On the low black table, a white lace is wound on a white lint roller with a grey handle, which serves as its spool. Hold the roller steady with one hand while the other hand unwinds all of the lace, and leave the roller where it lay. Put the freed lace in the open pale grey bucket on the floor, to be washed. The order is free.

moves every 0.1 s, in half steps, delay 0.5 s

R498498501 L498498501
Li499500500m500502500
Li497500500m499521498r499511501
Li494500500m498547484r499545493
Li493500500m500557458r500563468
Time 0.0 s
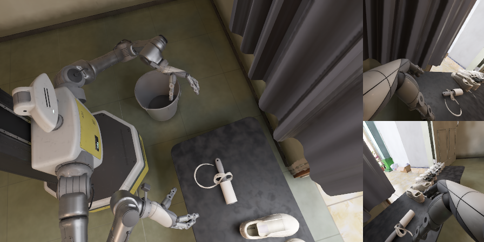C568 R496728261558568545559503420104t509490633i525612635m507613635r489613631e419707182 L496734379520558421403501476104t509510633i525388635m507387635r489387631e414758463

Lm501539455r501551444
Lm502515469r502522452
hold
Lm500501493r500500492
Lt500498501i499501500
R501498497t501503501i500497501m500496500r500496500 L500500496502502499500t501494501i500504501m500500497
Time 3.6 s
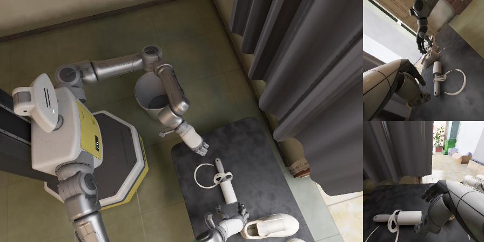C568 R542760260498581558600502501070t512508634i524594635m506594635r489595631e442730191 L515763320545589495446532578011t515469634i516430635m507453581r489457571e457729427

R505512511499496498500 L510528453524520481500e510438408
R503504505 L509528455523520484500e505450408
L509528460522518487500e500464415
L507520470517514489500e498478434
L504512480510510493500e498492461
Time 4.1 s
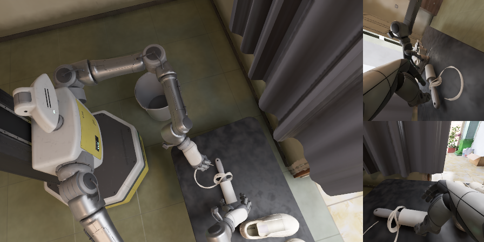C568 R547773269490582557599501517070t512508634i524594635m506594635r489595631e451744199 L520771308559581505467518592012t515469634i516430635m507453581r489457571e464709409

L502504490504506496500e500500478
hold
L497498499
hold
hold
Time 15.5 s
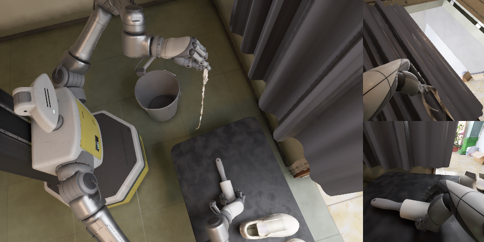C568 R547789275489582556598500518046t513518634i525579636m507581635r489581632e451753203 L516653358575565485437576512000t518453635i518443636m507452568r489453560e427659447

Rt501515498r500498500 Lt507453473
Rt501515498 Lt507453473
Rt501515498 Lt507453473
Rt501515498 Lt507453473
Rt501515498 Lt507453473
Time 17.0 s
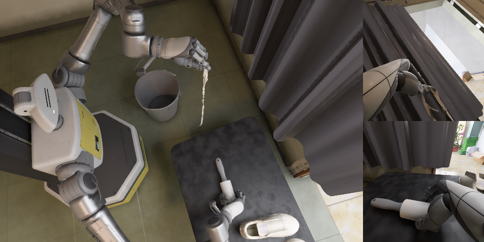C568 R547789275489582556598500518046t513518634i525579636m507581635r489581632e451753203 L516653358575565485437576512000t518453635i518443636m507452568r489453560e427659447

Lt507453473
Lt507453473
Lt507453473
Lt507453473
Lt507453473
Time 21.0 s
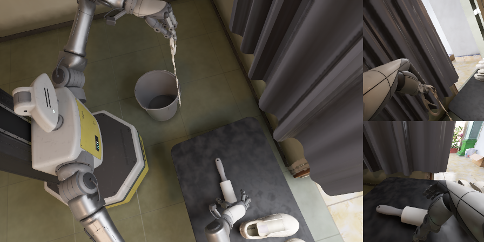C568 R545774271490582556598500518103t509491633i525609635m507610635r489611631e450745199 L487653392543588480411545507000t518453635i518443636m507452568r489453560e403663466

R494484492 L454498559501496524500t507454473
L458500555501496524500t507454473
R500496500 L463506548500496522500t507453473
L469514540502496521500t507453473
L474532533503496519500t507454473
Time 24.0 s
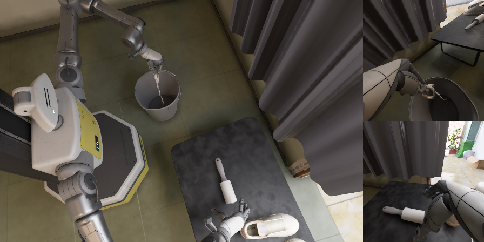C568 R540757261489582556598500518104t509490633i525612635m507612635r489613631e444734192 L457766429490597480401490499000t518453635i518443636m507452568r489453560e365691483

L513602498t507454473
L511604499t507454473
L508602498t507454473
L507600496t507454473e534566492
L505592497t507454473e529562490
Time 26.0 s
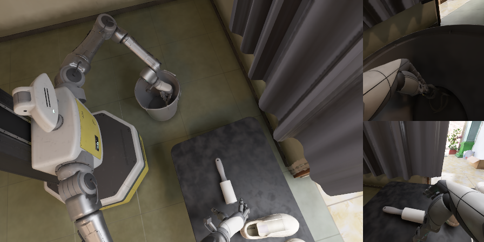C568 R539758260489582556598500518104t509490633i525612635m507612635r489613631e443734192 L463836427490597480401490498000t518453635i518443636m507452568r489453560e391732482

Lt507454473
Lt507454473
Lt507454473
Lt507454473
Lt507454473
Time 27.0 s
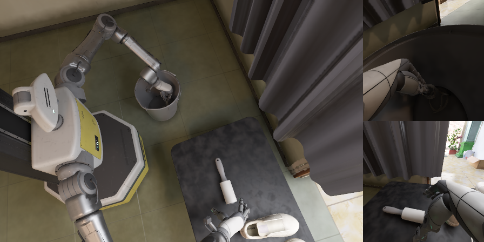C568 R539758260489582556598500518104t509490633i525612635m507612635r489613631e443734192 L463835427490597480401490498000t518453635i518443636m507452568r489453560e391732482

Lt507454473
Lt507454473
Lt506454474i509543474
Lt503469484i506532483m500501503r500501502
Lt499498496i501504496m500501506r500503507
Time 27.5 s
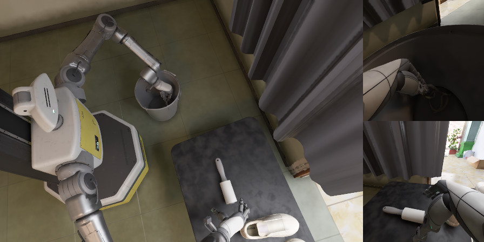C568 R539758260489582556598500518104t509490633i525612635m507612635r489613631e443734192 L463835427490597480401490498000t518453635i518443636m507452568r489453560e391732482

Lt497516499i498481500m500501511r500501507
Lt497522499i498478500m500500510r500502508
Lt496523500i498480500m500500506
Lt498511500i499494500
Lt500502500
L500496500t500500501
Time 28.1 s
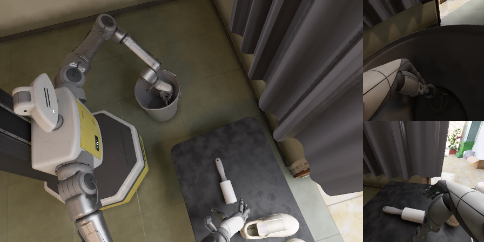C568 R539757260489582556598500518104t509490633i525612635m507612635r489613631e443734192 L463835427490597480401490498000t518454635i518443635m507453571r489455563e391732482

L498488501t499504500i500497500
L496476500t500501500i500499500
L496454500t499503500i500497500
L495432503t500501500i500499500
L493416504t499504500i500496500
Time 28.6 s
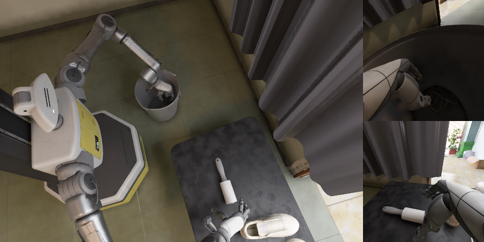C568 R539758260489582556598500518104t509490633i525612635m507612635r489613631e443734192 L463835427490597480401490498023t514477634i516422636m507453580r489457571e391732482

L490406503t500501500i500499500
L487404502t499503500i500497500
L484404504t500501500i500499500
L480404505497502495500t499504500i500496500
L474406506496502488500t500501500i500499500
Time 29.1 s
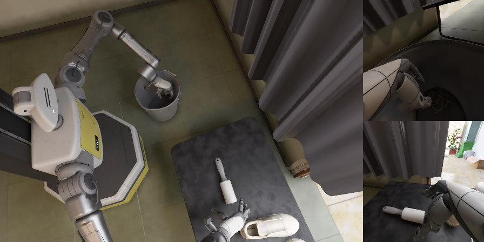C568 R539757260489582556598500518104t509490633i525612635m507612635r489613631e443734192 L462826428491598480401490498027t514479634i516419636m507453580r489457571e388725484

L469408509494500483500t499503500i500497500
L465410511492500479500t500501500i500499500
L465420511494500479500t499504500i500496500
L469432509495500480500t500501500i500499500
L479452506495500485500t499504500i500496500
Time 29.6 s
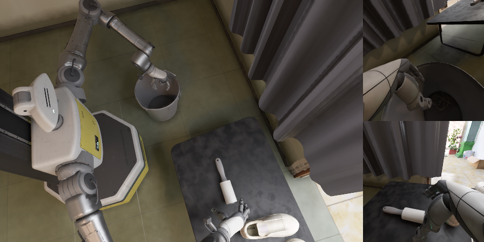C568 R539758260489582556598500518104t509490633i525612635m507612635r489613631e443734192 L459800429493598480400492498033t513483634i516415636m507453580r489457571e377707486

L487472505495500491500t499506500i500494500
L492488502t498509500i500491500
Lt498510500i500490500
L500500500t498511499i500489499
Lt498511499i500489499
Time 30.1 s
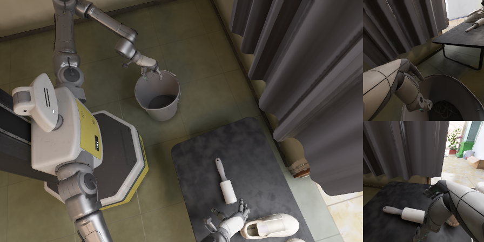C568 R539757260489582556598500518104t509490633i525612635m507612635r489613631e443734192 L451777431510596475401510498038t512487634i516412636m507453580r489457571e355691482

Lt498511499i500490499
Li501493499
L499500498
hold
L499500498
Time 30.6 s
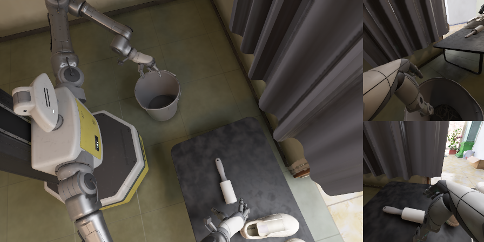C568 R539758260489582556598500518104t509490633i525612635m507612635r489613631e443734192 L449773431514595474401514498057t510499634i516398636m507453580r489457571e350688480

hold
hold
hold
hold
hold
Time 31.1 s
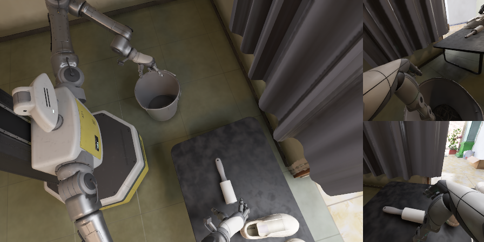C568 R539757260489582556598500518104t509490633i525612635m507612635r489613631e443734192 L449773431514595474401514498073t509510633i517389635m507453580r489457571e351688481

hold
hold
hold
hold
hold
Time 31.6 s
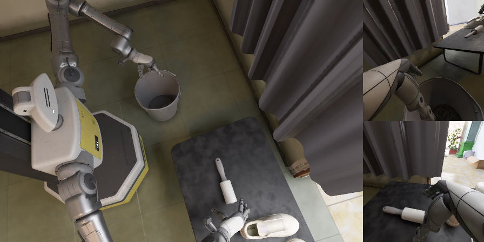C568 R539757260489582556598500518104t509490633i525612635m507612635r489613631e443734192 L449773431514595474401514498073t509510633i517390635m507453580r489457571e351688481

hold
hold
hold
hold
hold
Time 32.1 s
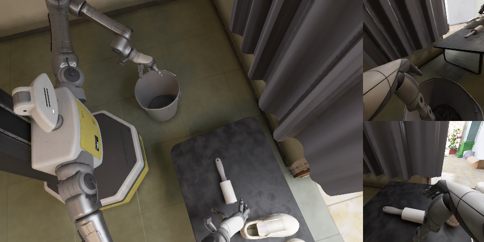C568 R539757260489582556598500518104t509490633i525612635m507612635r489613631e443734192 L449773431514595474401514498073t509510633i517390635m507453580r489457571e351688481

done
